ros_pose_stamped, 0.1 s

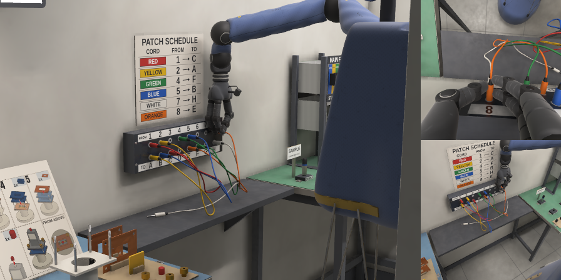R 814 -317 1073, -1 0 -100, 0 100 0, 6, tips 0 -16 175, 15 11 177, -15 14 177. Base. Camera -635 1636 1481, 60 -78 -18, -79 -61 0
pose: {position: {x: 0.8137, y: -0.3166, z: 1.0732}, orientation: {x: 0.002, y: -1.000, z: 0.001, w: 0.004}}
gripper: {position: 0.0061}
thumb: {thumb_x: 0.0000, thumb_y: -0.0164, thumb_z: 0.1754}
index: {index_x: 0.0152, index_y: 0.0106, index_z: 0.1773}
middle: {middle_x: -0.0152, middle_y: 0.0138, middle_z: 0.1773}
base: {forward: 0.0000, left: 0.0000, turn_left: 0.000}

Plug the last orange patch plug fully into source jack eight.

pose: {position: {x: 0.8164, y: -0.3157, z: 1.0728}, orientation: {x: 0.003, y: -1.000, z: 0.001, w: 0.000}}
gripper: {position: 0.0205}
thumb: {thumb_x: 0.0000, thumb_y: -0.0230, thumb_z: 0.1764}
index: {index_x: 0.0152, index_y: 0.0222, index_z: 0.1783}
middle: {middle_x: -0.0152, middle_y: 0.0218, middle_z: 0.1783}
base: {forward: 0.0002, left: 0.0000, turn_left: 0.000}
